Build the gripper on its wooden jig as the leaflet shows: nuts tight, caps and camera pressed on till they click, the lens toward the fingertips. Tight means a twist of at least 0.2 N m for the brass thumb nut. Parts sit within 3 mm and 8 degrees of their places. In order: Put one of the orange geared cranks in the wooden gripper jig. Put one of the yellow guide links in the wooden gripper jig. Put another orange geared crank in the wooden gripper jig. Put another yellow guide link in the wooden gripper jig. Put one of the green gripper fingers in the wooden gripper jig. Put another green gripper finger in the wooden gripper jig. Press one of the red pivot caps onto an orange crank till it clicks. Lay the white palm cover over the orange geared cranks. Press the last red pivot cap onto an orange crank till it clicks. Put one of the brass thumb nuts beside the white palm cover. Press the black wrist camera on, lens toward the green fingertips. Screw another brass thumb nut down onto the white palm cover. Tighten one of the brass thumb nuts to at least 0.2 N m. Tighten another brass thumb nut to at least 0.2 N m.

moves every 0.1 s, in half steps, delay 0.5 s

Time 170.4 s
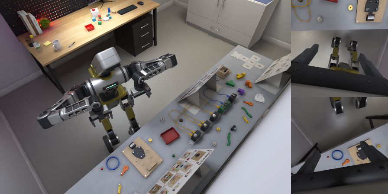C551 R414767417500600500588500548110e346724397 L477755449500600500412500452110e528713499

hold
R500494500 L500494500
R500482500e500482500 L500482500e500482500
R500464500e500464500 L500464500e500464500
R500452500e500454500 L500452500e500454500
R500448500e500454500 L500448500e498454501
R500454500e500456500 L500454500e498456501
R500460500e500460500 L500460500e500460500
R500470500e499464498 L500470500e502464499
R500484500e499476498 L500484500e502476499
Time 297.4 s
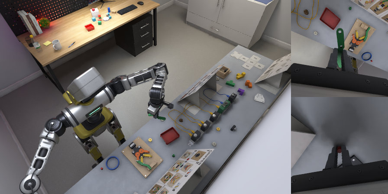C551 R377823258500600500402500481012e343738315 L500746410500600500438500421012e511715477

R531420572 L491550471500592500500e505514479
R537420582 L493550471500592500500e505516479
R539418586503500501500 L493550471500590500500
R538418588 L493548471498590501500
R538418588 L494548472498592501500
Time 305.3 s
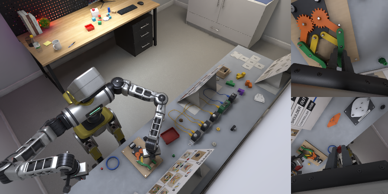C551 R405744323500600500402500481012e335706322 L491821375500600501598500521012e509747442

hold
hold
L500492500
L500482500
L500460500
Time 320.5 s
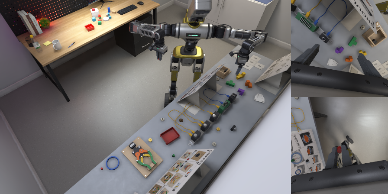C551 R512744541500600500422500563012e467706594 L664761518499600500502500600106e708724570

L566552483500412500500
L568550481500414500500
L568550483500414500500
L566550482499412498500
L566550483499412498500
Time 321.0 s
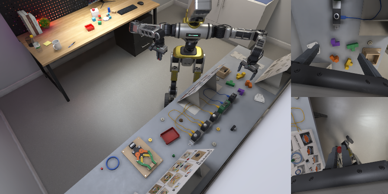C551 R512744541500600500422500563012e467706594 L680773513499600500434500575106e712728578

L568550483500414500500
L568552483500414500500
L566552482500412500500e494502483
L566550482499412498500e493504477
L564546482499416498500e490506474
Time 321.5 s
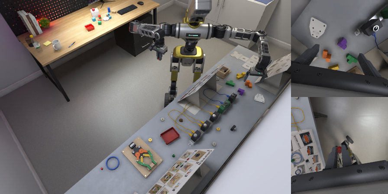C551 R512744541500600500422500563012e467706594 L700789508500600500400500495106e713730579

L560546484500424500500
L546544487500440500500
L533548492499456498500
L518548496499476498500
L508546499500492500500
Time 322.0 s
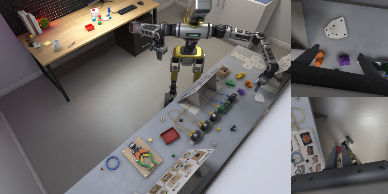C551 R512744541500600500422500563012e467706594 L717801504500600500429500429106e711732574

L502534499
L500522500
hold
hold
hold
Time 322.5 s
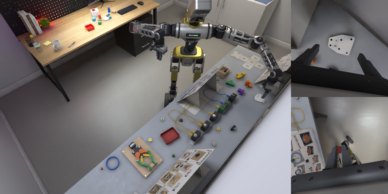C551 R512744541500600500422500563012e467706594 L725815502500600501458500409106e707737568

hold
L500506500
L499514498
L497524499
L497532499
L499538498
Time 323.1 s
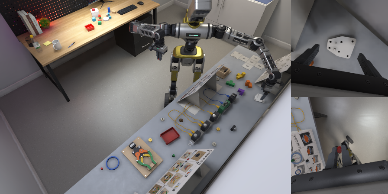C551 R512744541500600500422500563012e467706594 L724817502500600500458500409106e707738567

L497538497
L497528499497500499500
L497516499
L500506500
hold
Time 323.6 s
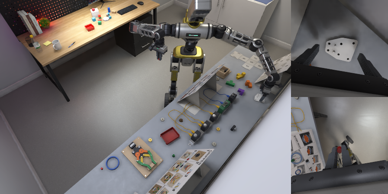C551 R512744541500600500422500563012e467706594 L724825501500600500458500409106e705741565

hold
L500500500500498500460
L500500500500498500460
L500500500500500500460
L500500500500502500490
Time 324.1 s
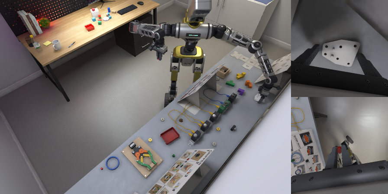C551 R512744541500600500422500563012e467706594 L723828501500600499458499409106e704743564

L500500500500500500490
L500500500500500500490
hold
hold
hold
hold
